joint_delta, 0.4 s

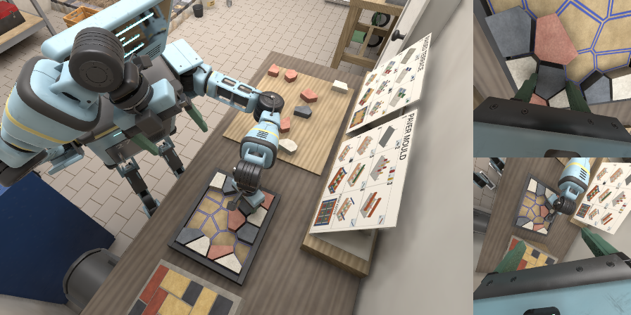R joints 157 8 -77 61 -62 102 -89, 471 12 495, 19 31 -93, 39 85 36, 110. L joints 105 32 -76 94 -99 99 -30, 536 160 65, 0 0 -100, -100 -2 0, 57. Torso joints 411. Base. Camera 819 -101 927, -44 34 -83, 62 78 -1

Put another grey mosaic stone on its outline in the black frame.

L500501500501500499495515 B500500500
